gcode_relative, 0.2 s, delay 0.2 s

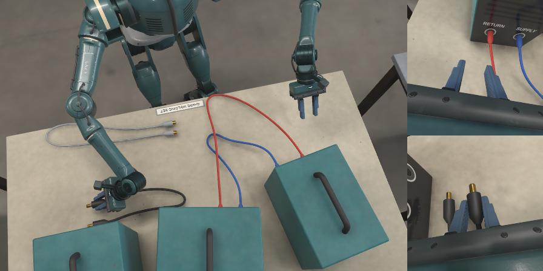R 556 -500 54, -15 -73 -66, -98 20 0, 24. L 620 293 170, 66 -13 -74, -20 -98 -1, 36. Base. Camera 938 -249 1323, -33 14 -93, 44 90 -2

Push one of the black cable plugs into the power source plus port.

T1 G91 G1 X-1.5 Y25.8 Z14.9 A0.4 B0.3 C8.0 S0.2
